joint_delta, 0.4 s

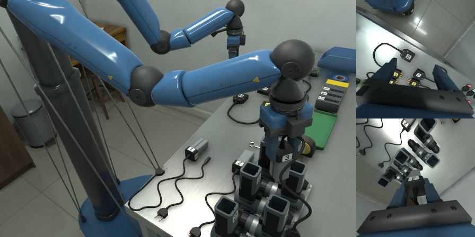R joints 4 45 68 1 -110 54, 678 -257 1083, 4 1 -100, 85 52 4, 43. L joints 23 17 96 0 -113 -23, 491 392 982, 0 0 -100, 0 100 0, 94. Torso joints 786. Base. Camera 623 -752 1547, -28 75 -60, 96 28 -10

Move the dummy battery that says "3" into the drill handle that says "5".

R541523454499515817490 B500500500
